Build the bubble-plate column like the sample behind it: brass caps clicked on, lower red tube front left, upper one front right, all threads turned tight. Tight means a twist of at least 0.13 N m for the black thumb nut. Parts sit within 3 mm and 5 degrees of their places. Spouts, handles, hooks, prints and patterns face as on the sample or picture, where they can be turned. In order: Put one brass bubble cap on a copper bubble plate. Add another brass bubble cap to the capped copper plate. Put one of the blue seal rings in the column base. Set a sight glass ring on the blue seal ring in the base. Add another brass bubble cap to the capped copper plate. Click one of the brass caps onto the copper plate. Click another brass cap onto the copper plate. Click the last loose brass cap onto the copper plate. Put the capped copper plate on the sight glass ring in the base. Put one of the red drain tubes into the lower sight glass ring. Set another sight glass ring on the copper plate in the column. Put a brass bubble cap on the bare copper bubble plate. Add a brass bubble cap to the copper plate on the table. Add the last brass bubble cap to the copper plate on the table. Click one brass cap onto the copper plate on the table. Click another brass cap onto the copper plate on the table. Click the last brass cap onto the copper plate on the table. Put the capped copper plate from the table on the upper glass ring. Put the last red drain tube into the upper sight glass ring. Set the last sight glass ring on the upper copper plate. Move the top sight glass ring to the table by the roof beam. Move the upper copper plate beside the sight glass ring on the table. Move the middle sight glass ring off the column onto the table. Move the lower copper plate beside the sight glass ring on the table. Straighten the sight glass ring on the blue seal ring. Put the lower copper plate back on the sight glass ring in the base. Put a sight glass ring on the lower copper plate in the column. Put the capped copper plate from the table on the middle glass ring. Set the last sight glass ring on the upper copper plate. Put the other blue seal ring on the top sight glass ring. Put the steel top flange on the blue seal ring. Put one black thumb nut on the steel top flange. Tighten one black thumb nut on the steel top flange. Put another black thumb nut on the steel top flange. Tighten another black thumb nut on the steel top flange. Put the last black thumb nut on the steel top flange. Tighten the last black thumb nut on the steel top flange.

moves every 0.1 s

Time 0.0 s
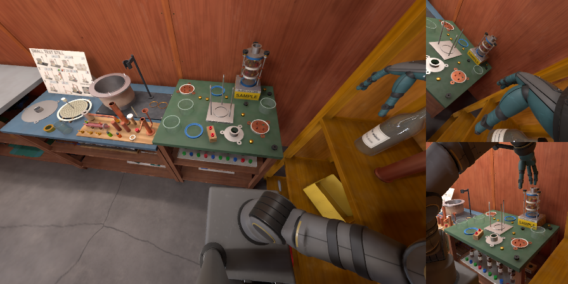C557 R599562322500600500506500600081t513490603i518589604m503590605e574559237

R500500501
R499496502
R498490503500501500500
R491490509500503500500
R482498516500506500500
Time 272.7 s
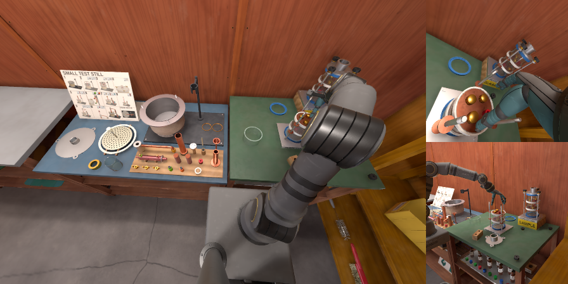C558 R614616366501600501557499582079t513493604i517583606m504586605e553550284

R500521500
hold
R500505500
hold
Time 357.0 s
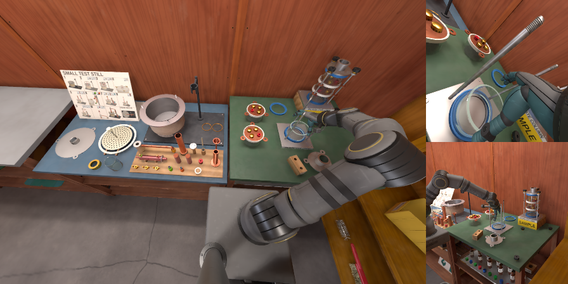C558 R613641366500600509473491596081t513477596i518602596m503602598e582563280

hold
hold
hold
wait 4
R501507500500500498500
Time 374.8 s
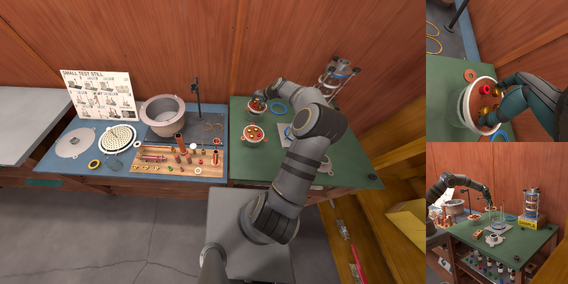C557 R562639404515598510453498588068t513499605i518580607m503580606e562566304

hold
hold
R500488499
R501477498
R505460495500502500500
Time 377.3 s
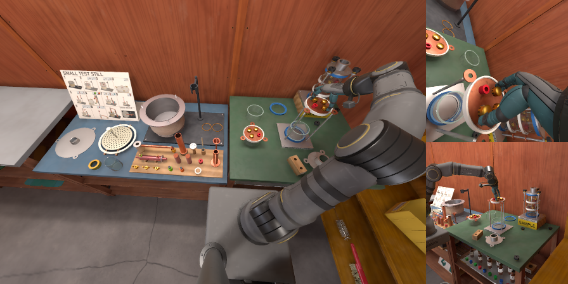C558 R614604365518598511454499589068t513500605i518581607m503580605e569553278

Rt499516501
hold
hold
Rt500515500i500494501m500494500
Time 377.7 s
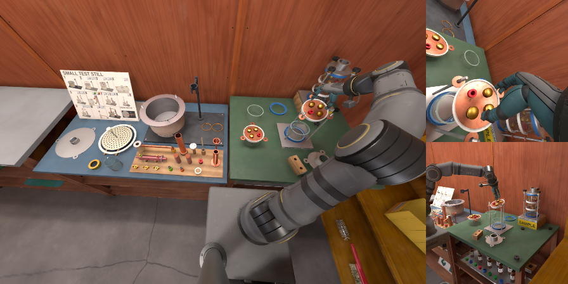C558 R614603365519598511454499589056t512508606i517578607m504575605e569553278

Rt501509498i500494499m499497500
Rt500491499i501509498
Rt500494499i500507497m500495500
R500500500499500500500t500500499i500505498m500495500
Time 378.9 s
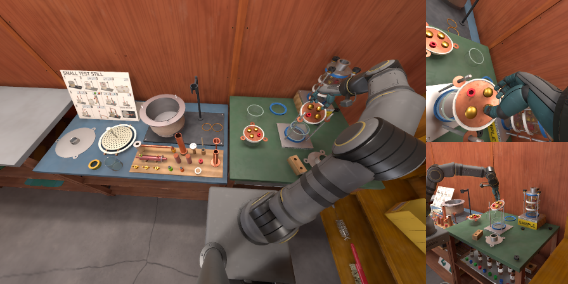C558 R614607365520598504454505589032t513519604i517570605m503557605e570555281

R500504500t500503500i500495500m500495500
Rt500503500i500495500m500495500
Rt500504500i500495500m500495500
Rt500504500i500495500m500495500
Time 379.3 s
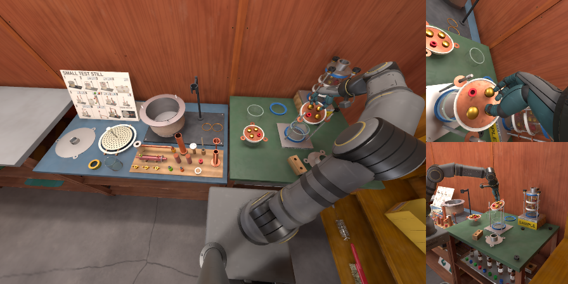C558 R614608365520598504454505589024t513523604i517566605m503551605e570555281

Ri500495500m500495500
Rt500503500i500494500m500495500
Rt500504500m500495500
R501500500i500493500m500495500
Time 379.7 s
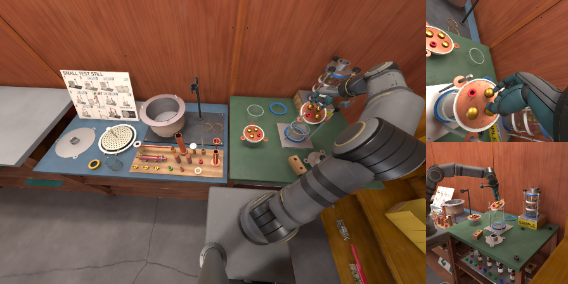C558 R614608365520598504454505589017t513526604i517565606m503546605e570555281

Rt499504500
Rt499504500i500492499
Rt500504500i501493500
Rt500504500i501494500
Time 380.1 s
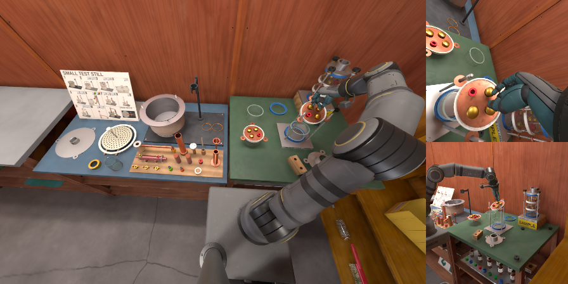C558 R614608365520598504454505589005t513531605i517556605m503542605e570555281

Rt500505500i500494500
R500496500t500505500i500493500
R500489500501500501500i500494500
R500484494503501503500i500493500
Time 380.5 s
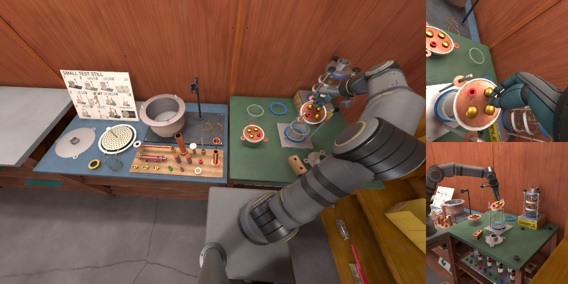C558 R614607365520598504454505589000t513535605i518549606m503542605e570555281

R501484484507502506500
R502491472510504509500t500508497i499494497m500497498
R504501463513505511500t501511496i499494497m500496498
R505513458515506512500t501511496i499494497
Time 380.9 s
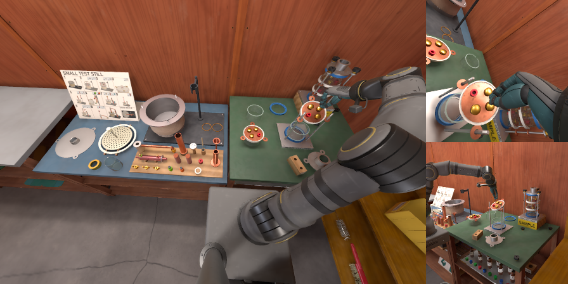C558 R614603357511598515458491590000t512537604i517544605m503542605e567551274

R506523456515506512500t501505499i500497499m500498500
R507532458516506513500t501503499i500498499m501499500
R506539462516504513500
R506546466517503512500i500498499
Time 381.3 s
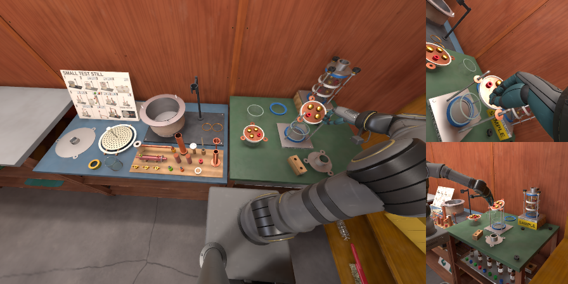C558 R616613343498594533467468589000t513537605i518545605m504542606e567549266

R504552471516502511500i500497499m500499499
R502556477515500510500
R500557484514499509500
R499552490512498507500t500504499
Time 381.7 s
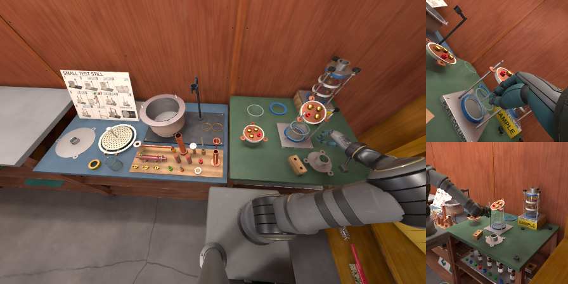C558 R616631334487585551474447581000t513537604i518545605m504542605e579556262

R499544495509499505500
R499534498505499503500
R499524500503499502500
R499514500
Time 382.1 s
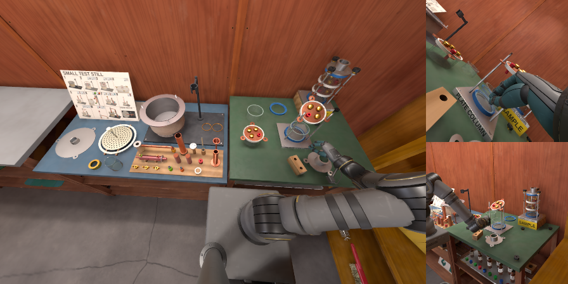C558 R616645333482579558475439575000t513537605i518545605m504542605e589565260

hold
hold
hold
R500500501
Rt507505499i500508502m500502501
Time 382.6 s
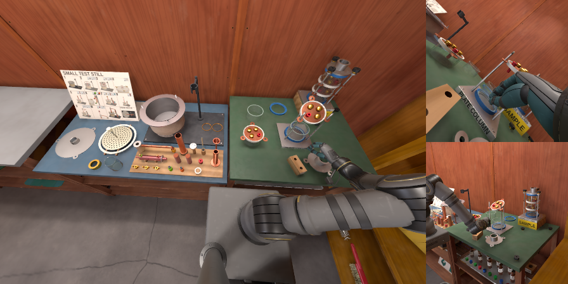C558 R616646333481579559475438575000t513537605i518545605m504542605e590566260

Rt526515492i502533501m499520505
Rt537526482i505560488m499554502
Rt532534470i504561479m500571489
Rt512536465i502544475m501565476
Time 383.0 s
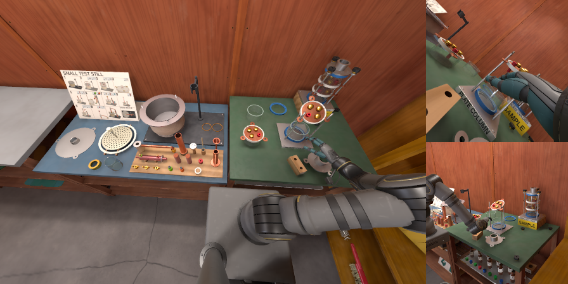C558 R616646333481579559475438575022t549560590i522599599m502590610e590566260

Rt498527473
Rt498514484i500508491
Rt495507493i500504495m500506494
R499500501
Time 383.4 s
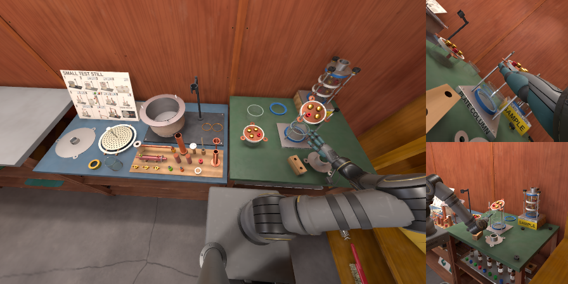C558 R616646333481579559475438575025t550586563i522618585m503628587e590566260

R496499504t496502500
R492499508t498500501
R488498512t499500501
R487498515
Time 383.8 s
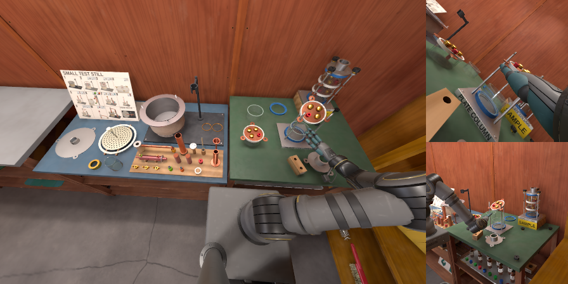C558 R613646336481579559475438575024t547587563i522618584m503629586e590566261

R488498515
R491499515
R494499515
R496499515
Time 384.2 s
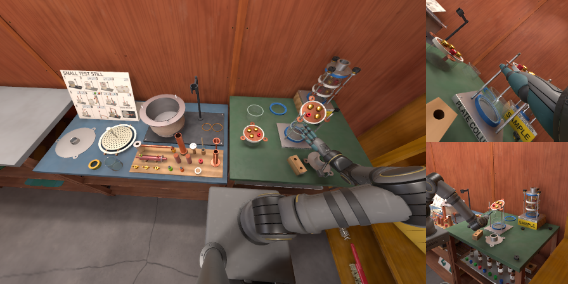C558 R610646341481579559475438575024t547587563i522618584m503629586e589565263

R498499514
R499499511
R500499508
hold
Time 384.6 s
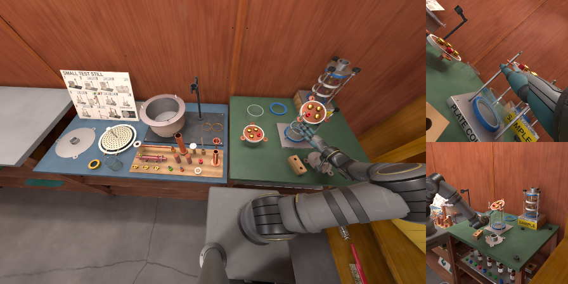C558 R610645344481579559475438575024t547587563i522618584m503629586e589565265

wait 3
R500499500
R500498500
R500496500
R500496501
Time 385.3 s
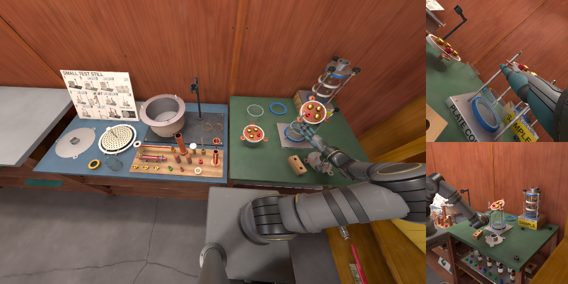C558 R610645345481579559475438575024t547587563i522618584m503629586e589565265

R500496501
R500496501
R500496500
R500496500m500501499
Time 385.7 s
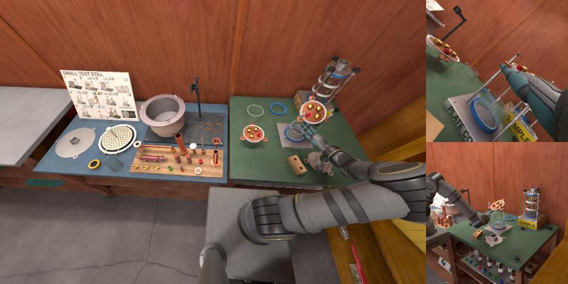C558 R610644345481579558475439575023t547587563i522618584m504628587e588564265

R499496500m500501498
R499495501m500501498
R500495501
R500495501m500504495
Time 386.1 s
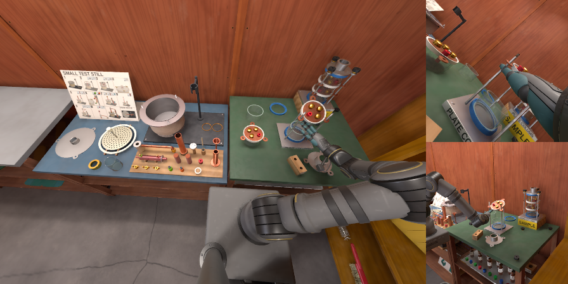C558 R609642345481579558475439575022t547587563i522618584m504626589e588564265

Rm499504496
Rm498504495
Rm498504495
Rm497505494
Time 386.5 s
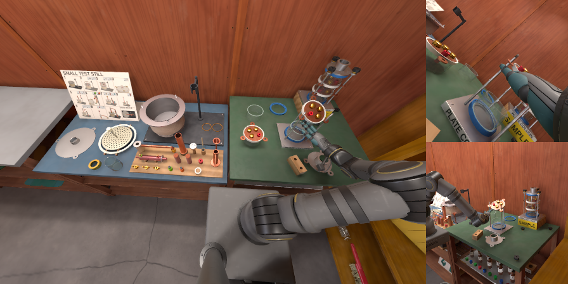C558 R610642345481579558475439575022t547587563i522618584m505626588e587563264

Rm497505495
Rm497504495
Rm497503495
Rm497501498
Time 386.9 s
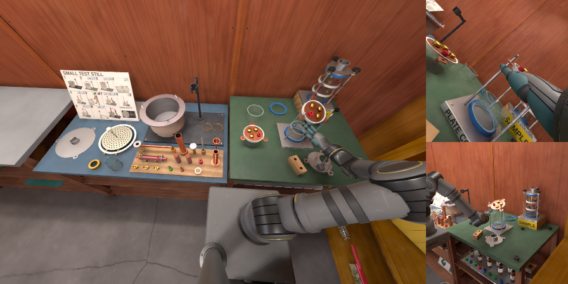C558 R610642345481579559475439575024t547587563i522619584m503630585e587563264

Rm499500500
Rm499503496
Rm500500499
R500499500m500503494
R501498500m501500498
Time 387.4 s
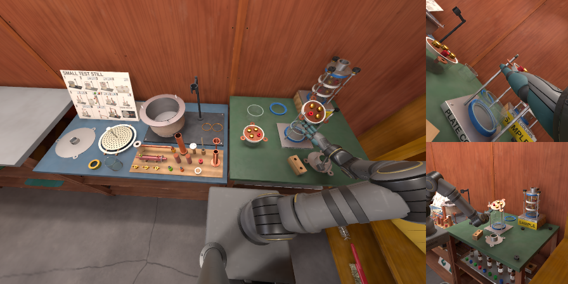C558 R610642345481579559475439575024t547587563i522619584m502629586e587563264

R502498500i500500499m501504493
R503498500m501504493
R504497500m500504492
R504497500i501503496m499504492
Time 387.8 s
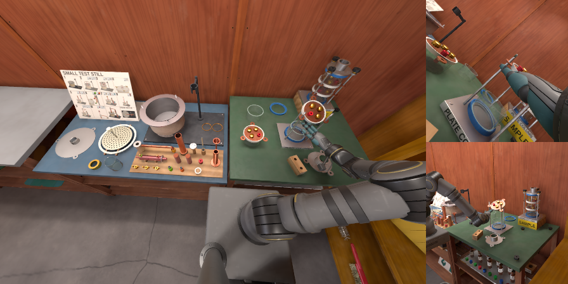C558 R610641345481579558475439575023t547587563i522617586m505629586e587563264

R504496500m498503492
R504497500
R503497500m497503495
R502498500
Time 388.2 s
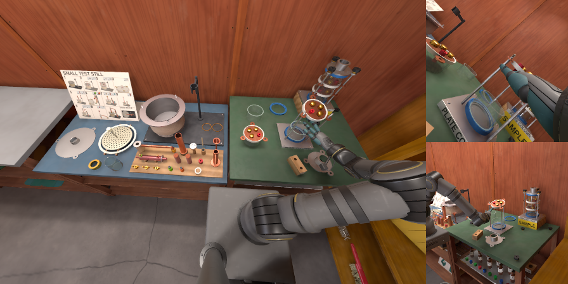C558 R612640344482579558475439575024t547587563i522618585m504630581e587563264

Rm497502498
Rm498502499
hold
Rm499501500
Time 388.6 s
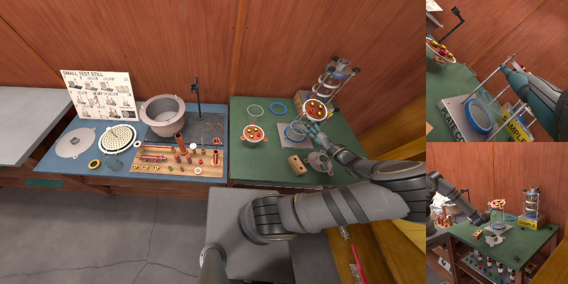C558 R612640344481579559475439575025t547587563i522618585m503631581e587563264

hold
Rm499500500
Rm499500500
Rm499500500
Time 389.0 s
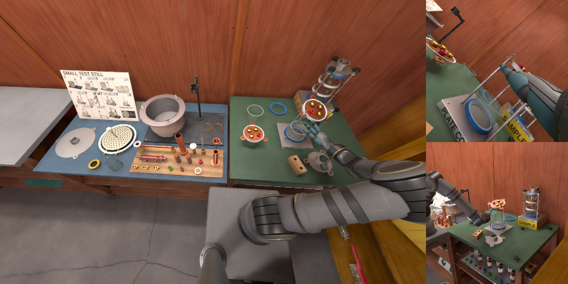C558 R612640344481579559475439575024t547587563i522618585m503630583e587563264

Rm499500501
hold
Rm499499502
Rm499500501
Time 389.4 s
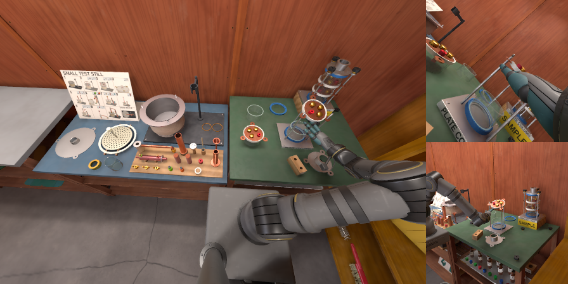C558 R612640344481579559475438575023t547587563i522618584m503628586e587563264

Rm500501500
Rm500502498
hold
hold
